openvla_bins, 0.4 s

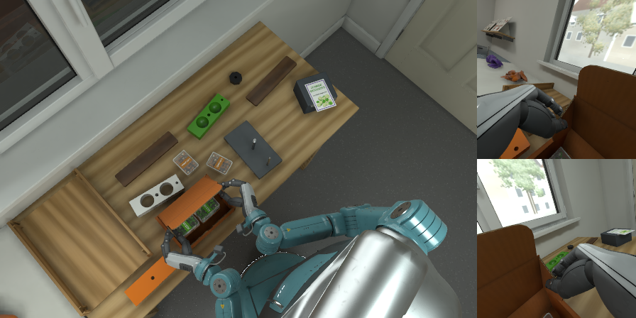R -51 94 1203, -83 -15 53, 31 -93 21, 0, tips 19 40 124, 21 55 126, 4 52 125. L -195 225 1153, -32 -63 71, 95 -22 23, 0, tips 19 -41 124, 25 -57 126, 4 -51 125. Base. Camera 1319, 4 -31 -95

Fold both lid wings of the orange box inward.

135 142 149 142 117 131 0 128 128 128 128 129 129 128 128 128 135 143 149 141 117 134 0 127 127 128 128 130 127 128 126 128 128 128 128
